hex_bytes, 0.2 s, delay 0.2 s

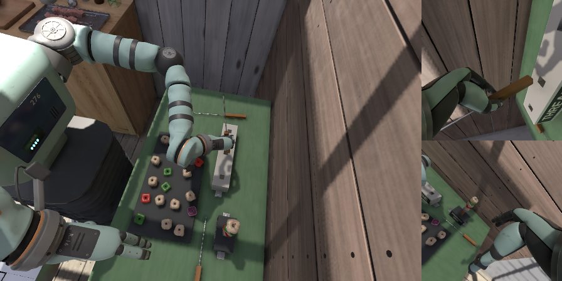R -137 398 26, 0 100 0, 99 0 -17, 81, tips 13 -10 103, 18 89 104, 3 90 105. L 88 598 365, 25 62 75, -97 20 16, 4, tips 14 -28 104, 14 -51 105, 6 -38 53. Base. Camera 751, 5 86 51, 100 -6 0

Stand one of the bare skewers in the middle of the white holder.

8008008008008008000008008008008008008008008008007FA804806800800800FFF800800800800800800800800800800800800
